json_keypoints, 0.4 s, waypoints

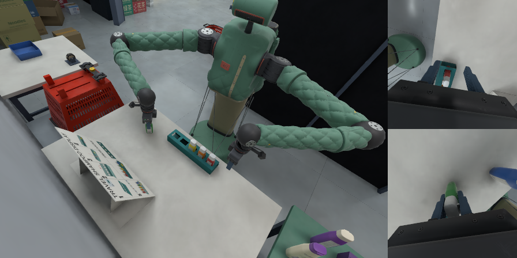R 687 -222 69, 0 0 -100, -82 -58 0, 26. L 690 285 172, 0 0 -100, 99 -13 0, 58. Base. Camera 1187 278 891, -59 -26 -76, -53 84 12
{"right": {"points": [686.4, -222.1, 188.5, 705.7, -208.7, 68.6, 667.8, -235.3, 68.5]}, "left": {"points": [689.8, 285.0, 292.2, 728.5, 280.1, 172.2, 651.1, 290.2, 172.2]}, "base": [0.0, 0.0, 0.000]}

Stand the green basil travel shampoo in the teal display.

{"right": {"points": [686.7, -222.3, 192.6, 703.5, -210.7, 72.7, 670.3, -233.9, 72.6]}, "left": {"points": [690.1, 285.0, 292.0, 728.8, 280.0, 172.0, 651.4, 290.1, 172.1]}, "base": [0.0, 0.1, 0.000]}
